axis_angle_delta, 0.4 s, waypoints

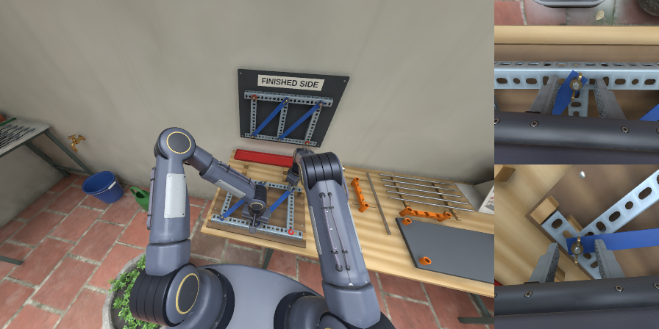R 608 -121 867, 0 -1 -100, -81 59 0, 46. L 368 42 867, 0 -1 -100, 9 100 -1, 46. Base. Camera 52 16 1594, 67 14 -73, 20 -98 0

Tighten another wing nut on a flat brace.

right position: 0.0 0.0 -0.1; rotation: 0.01 0.00 1.00 56.0
left position: 0.0 0.0 0.0; rotation: 0.01 0.01 1.00 55.9
base: 0.0 0.0 0.0
